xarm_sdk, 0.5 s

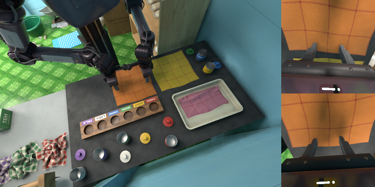R 209 -99 35, 0 1 -100, 89 -45 0, 59. L 296 67 31, 0 0 -100, -89 46 0, 60. Base. Camera 621 -205 693, -36 23 -91, 68 73 -8
right.set_servo_cartesian([209.0, -99.5, 34.6, -179.9, -0.4, 63.1])
right.set_gripper_position(453)
left.set_servo_cartesian([296.4, 67.1, 31.0, -179.9, 0.2, -117.1])
left.set_gripper_position(463)
base.move(0.0, 0.0, 0.0)

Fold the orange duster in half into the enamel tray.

right.set_servo_cartesian([209.3, -101.4, 23.6, -179.9, -0.1, 63.1])
left.set_servo_cartesian([295.9, 66.9, 22.3, -179.9, 0.3, -117.1])
base.move(-0.1, 0.1, 0.0)
